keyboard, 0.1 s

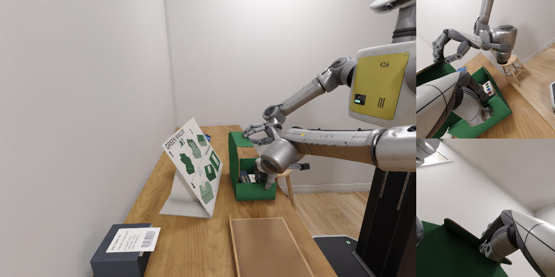R 149 253 780, -99 16 -1, -16 -99 0, 0, tips 17 44 133, 24 58 135, 7 58 135, -11 58 131. L 202 401 657, 0 98 21, 0 21 -98, 5, tips 16 -38 134, 23 -58 135, 6 -59 135, -11 -59 131. Base. Camera 468, -1 31 95, 100 4 0

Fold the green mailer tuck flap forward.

R> a3 f4 j2 L> x5
